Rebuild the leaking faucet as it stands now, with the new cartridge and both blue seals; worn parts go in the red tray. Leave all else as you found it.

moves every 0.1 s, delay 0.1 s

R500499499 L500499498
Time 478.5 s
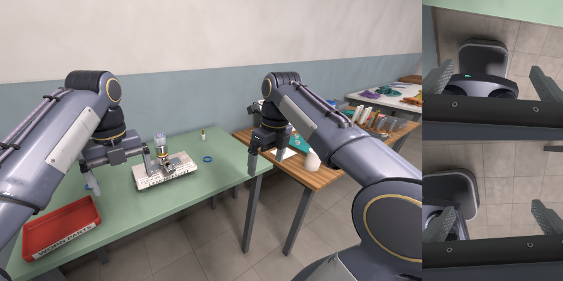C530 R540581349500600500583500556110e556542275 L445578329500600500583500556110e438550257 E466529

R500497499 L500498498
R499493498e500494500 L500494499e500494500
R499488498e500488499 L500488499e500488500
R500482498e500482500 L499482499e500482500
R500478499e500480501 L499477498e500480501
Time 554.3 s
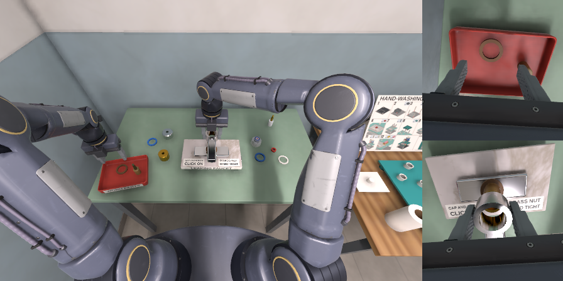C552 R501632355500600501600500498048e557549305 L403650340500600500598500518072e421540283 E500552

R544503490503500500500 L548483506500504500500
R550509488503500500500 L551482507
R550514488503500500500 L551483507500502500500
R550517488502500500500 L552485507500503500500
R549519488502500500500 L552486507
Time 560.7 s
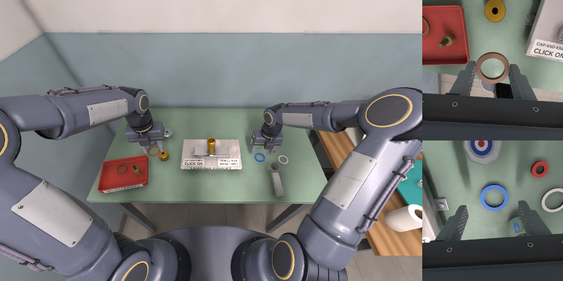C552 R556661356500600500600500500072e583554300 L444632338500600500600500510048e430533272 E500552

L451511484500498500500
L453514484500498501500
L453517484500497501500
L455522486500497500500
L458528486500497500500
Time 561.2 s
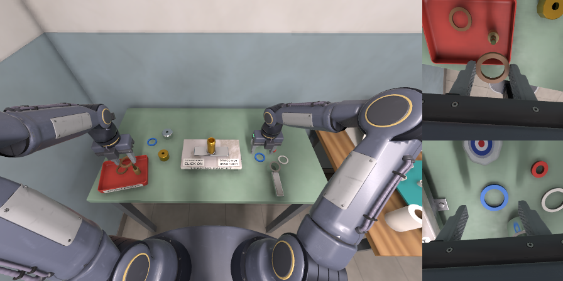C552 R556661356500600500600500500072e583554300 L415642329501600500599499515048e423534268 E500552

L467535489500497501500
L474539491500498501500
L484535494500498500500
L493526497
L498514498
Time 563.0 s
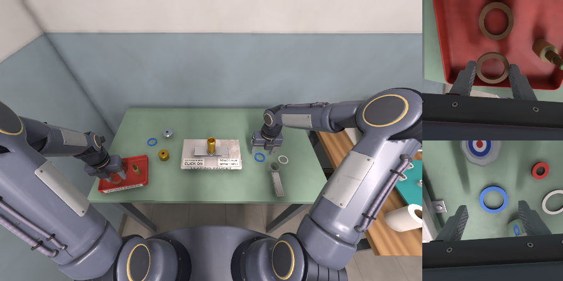C552 R556666356500600500600500500072e583556303 L403666325500600500598500519048e419542285 E500552

R501518499 L501515499
R500510498 L500508498
hold
L500499499
hold
R500499500500500500460 L500499500500499500524
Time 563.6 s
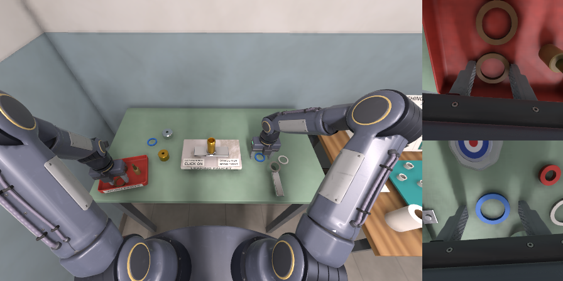C552 R556672356500600500600500500072e583559305 L403670325500600500598500519048e418544288 E500552

R500499500500500500460
R500499499500500500460
hold
R501499499500500500460
R501500499500500500460
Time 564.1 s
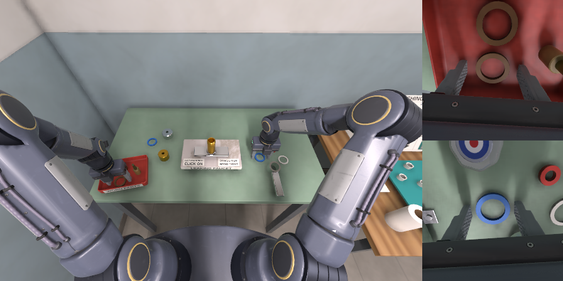C552 R556672356500600500600500500048e583559305 L403670325500600500598500519072e418544288 E500552

R500500499500500500490
R500500499500500500490
R500499499500500500490 L500498499
R500496499 L500491499
R499490499 L501481499
R494479499 L501471499
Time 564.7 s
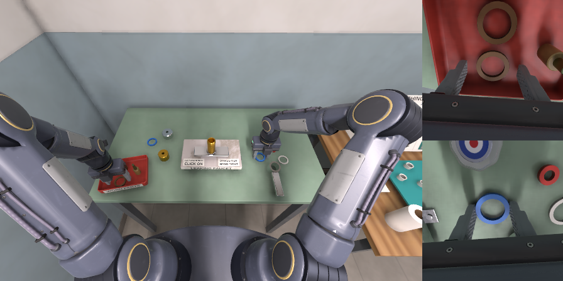C552 R556670355500600500600500500047e583558304 L403666325500600500598500520072e419542285 E500552

R487468499 L501464500
R480463499 L502464504500502500500
R474463499 L504469510500504500500
R469464499500501500500 L509475522500505500500
R468467499 L515482533500504500500
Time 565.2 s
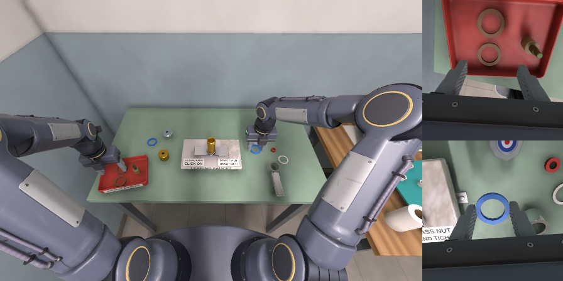C552 R546653356500600500600500500047e579551300 L405650329500600500599500516072e421537275 E500552

R466469499 L519491540500504500500e511507526
R463471499 L520498544500504500500
R461474498 L520504545500504500500
R460477498e484499506 L519509544501504500500
R457481498e482502509 L520513544501504500500
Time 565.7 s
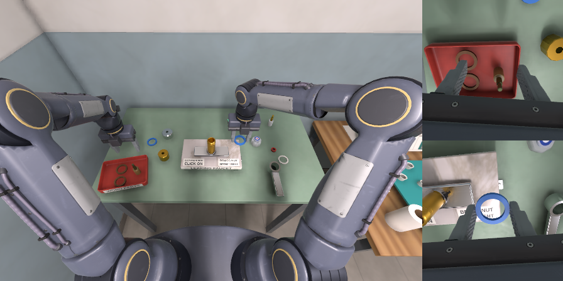C552 R527637355500600500600500499047e571546298 L415648351500600499600500508072e426541288 E500552

R456486498e478503512 L519516544501504500500
R456494498e475505514 L519519542500503500500
R458501498500501500500e475507514 L517521539500503500500
R468507499 L514519530501503500500
R481508499 L509513519
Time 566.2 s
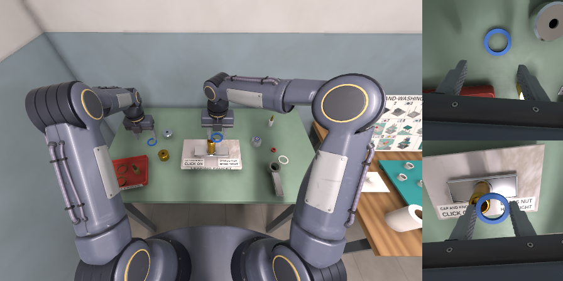C552 R503634354500600499600500498047e559548304 L425659374500600499600500501072e432555308 E500552

R491504498 L505506509501501500500
hold
hold
R501500499
hold
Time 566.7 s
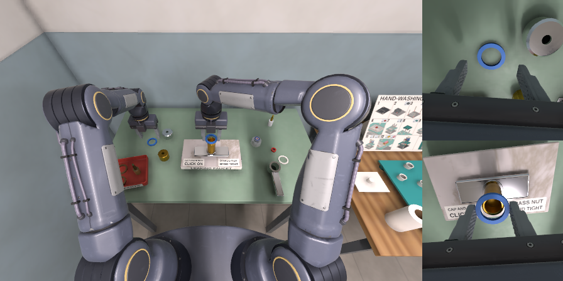C552 R499636354500600500600500498047e555550306 L426661378500600500600500500072e433559313 E500552

hold
hold
hold
R501500499
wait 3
R501500499
R501502499
R501504499
R500504499
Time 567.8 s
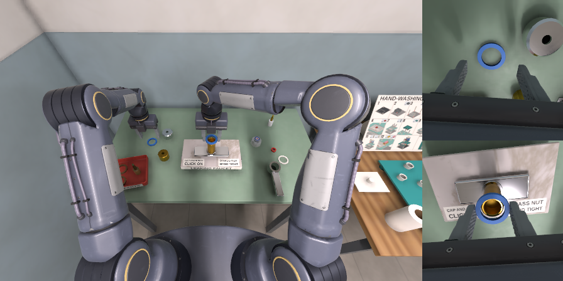C552 R500637354500600500600500498047e555550306 L426661378500600500600500500072e433559313 E500552

R500504499
R500505499
R500507499
R501508499
R501508499
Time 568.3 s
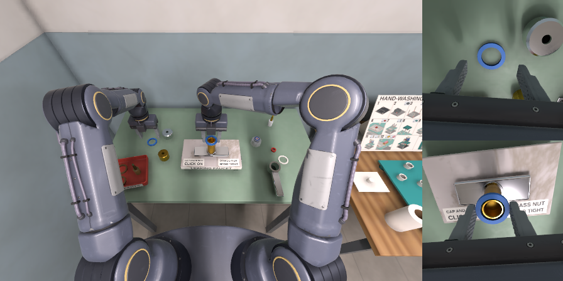C552 R500639355500600500600500498047e555551307 L426661378500600500600500500072e433559313 E500552

hold
hold
hold
R501510499
R501517499
R501521499
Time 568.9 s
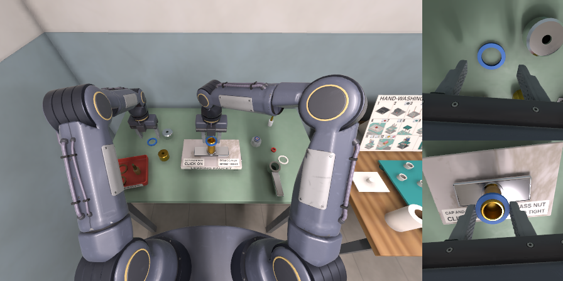C552 R500641355500600500600500498047e554552308 L426661378500600500600500500072e433559313 E500552

R501523499
R501524499
R501523499
R501521499
R501519499
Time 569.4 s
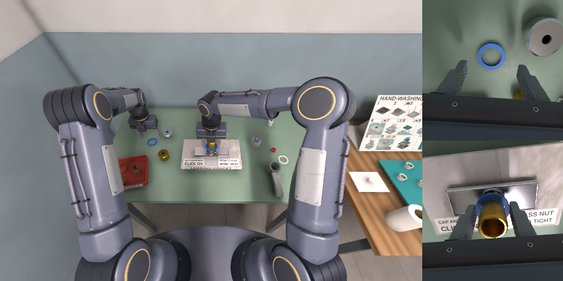C552 R500650355500600500600500498047e553554311 L426661378500600500600500500072e433559313 E500552

R501516499
R501514499
hold
hold
hold
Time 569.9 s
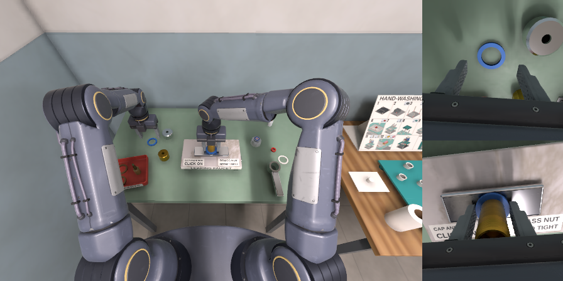C552 R500654355500600500600500498047e552556313 L426661378500600500600500500072e433559313 E500552

hold
R500500500500500500500
hold
hold
hold
R500499499500500500500
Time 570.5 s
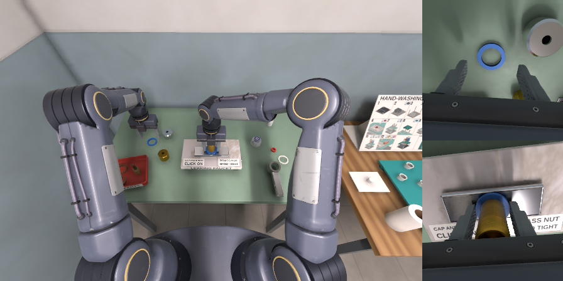C552 R500654355500600500600500498047e552556312 L426661378500600500600500500072e433559313 E500552

hold
hold
hold
R500499499500500500525
hold
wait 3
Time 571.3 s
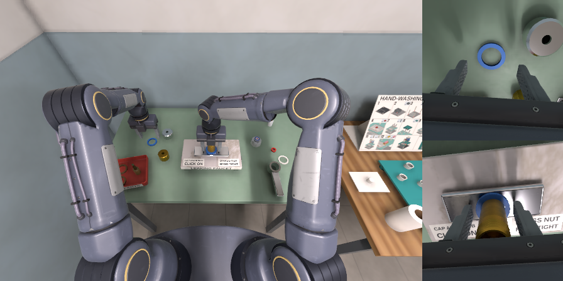C552 R500654354500600499600500498072e552556312 L426661378500600500600500500072e433559313 E500552

hold
R501498499
R501491499501500500500
R501482500
R501472499
R501466499
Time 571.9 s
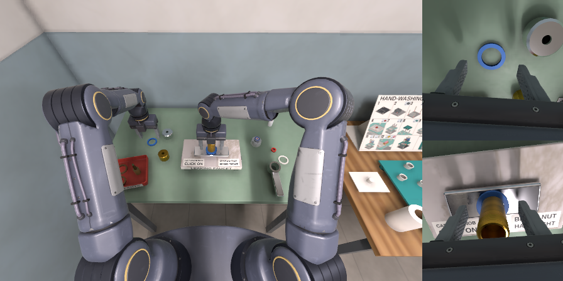C552 R500649355500600500600500498072e553553309 L426661378500600500600500500072e433559313 E500552

R501466498
R502469498
R510477497502500500500
R520485496504500500500
R535492493504500500500
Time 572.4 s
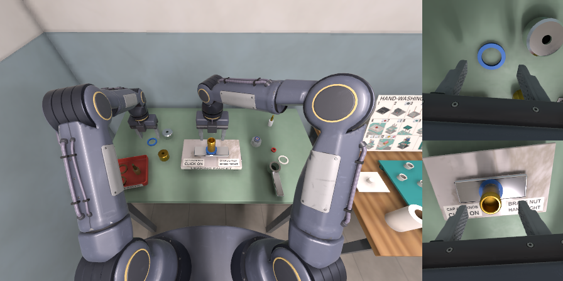C552 R503633354500600502600500498072e558546301 L426661378500600500600500500072e433559313 E500552

R545497490504500500500
R550502488504500500500
R551505488504500500500
R549509488503500500500e526495476
R548512488502500500500
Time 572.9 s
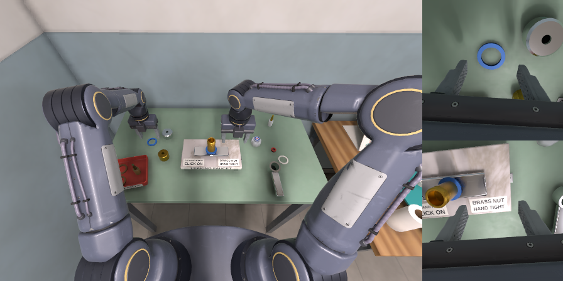C552 R527634349500599510600500498072e573540287 L426661378500600500600500500072e433559313 E500552

R547515489502500500500
R548518489503500499500
R545521489503500499500
R544524489503500500500
R541528489503500500500
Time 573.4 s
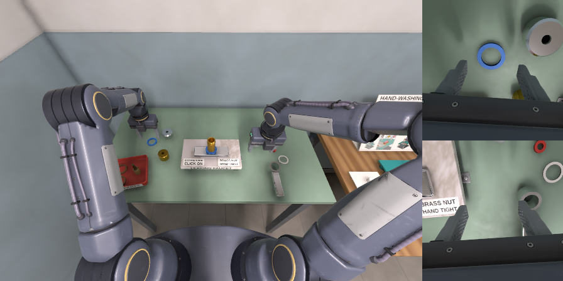C552 R553644343500599515600500498072e581539277 L426661378500600500600500500072e433559313 E500552

R536528491
R527525493502500500500
R518518495
R508508497
hold
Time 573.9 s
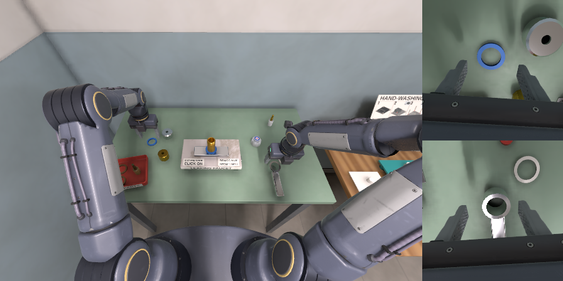C552 R568656340500598518600501498072e585541278 L426661378500600500600500500072e433559313 E500552

R500499499
hold
R500501499
R500508499
R500516499
R500522499
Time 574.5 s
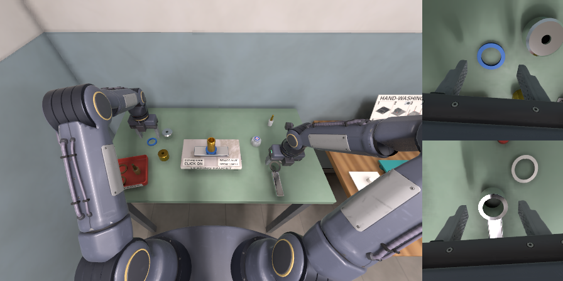C552 R568658340500598518600501498072e585542279 L426661378500600500600500500072e433559313 E500552

R500524499
R500519499
R500512499
R500505499
R500501499
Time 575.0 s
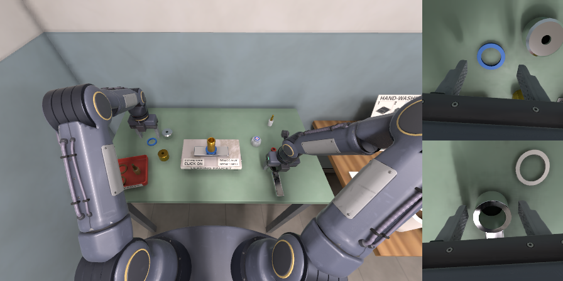C552 R568669340500598518600500498072e584546288 L426661378500600500600500500072e433559313 E500552

hold
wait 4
R499499500
hold
hold
R500499499500500499460
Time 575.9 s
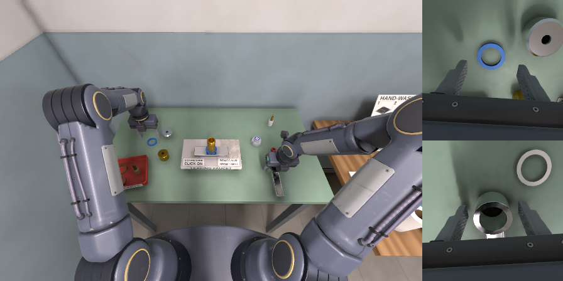C552 R568669340500598518600500498072e584546288 L426661378500600500600500500072e433559313 E500552

R500499499500500499460
R500499499500500500460
hold
R500500499500500500460
R500500499500500500460
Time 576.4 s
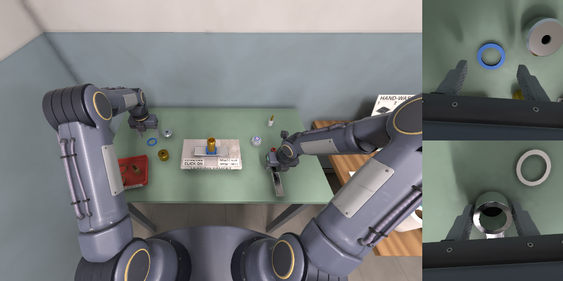C552 R568669340500598518600500498049e584546288 L426661378500600500600500500072e433559313 E500552

R500499499500500500490
R500497499500500500490
R500493499500500500490
R495483500
R487471501498500500500
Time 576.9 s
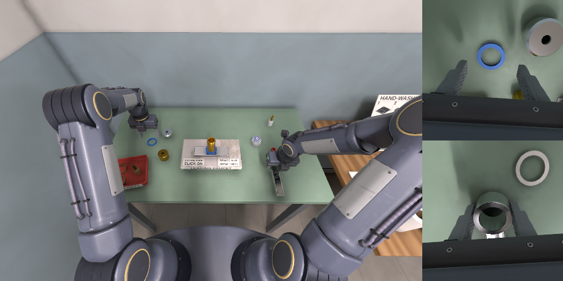C552 R568667340500598518600500498049e584545287 L426661378500600500600500500072e433559313 E500552

R476463504497500500500e498491486
R467463506496500500500
R461466508496500500500
R457470509497500500500
R454472509498500500500
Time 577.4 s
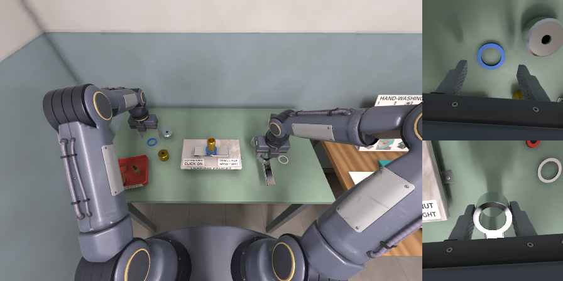C552 R549647344501599512600500498049e579541283 L426661378500600500600500500072e433559313 E500552

R455475509498500501500
R453476510497500501500
R454478510497500500500
R452480510498500500500
R450482510498500500500
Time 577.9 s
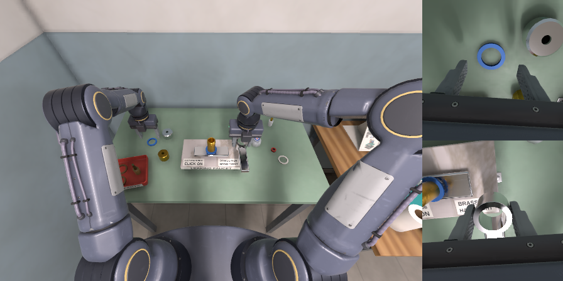C552 R524635350500600508600500498049e569542291 L426661378500600500600500500072e433559313 E500552

R450485510497500500500
R451489510496499501500
R460496508496499501500
R472505505497500500500
R487508502498500500500
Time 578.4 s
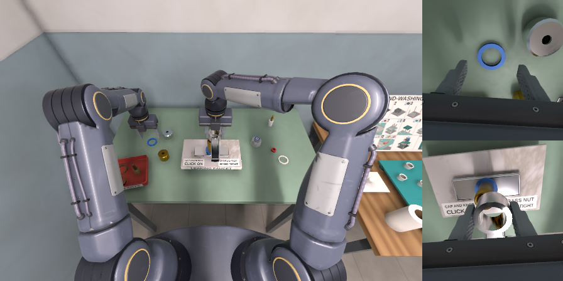C552 R502631354500600501600500499049e557546301 L426661378500600500600500500072e433559312 E500552

R496507500
R500504499
hold
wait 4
R502499498
hold
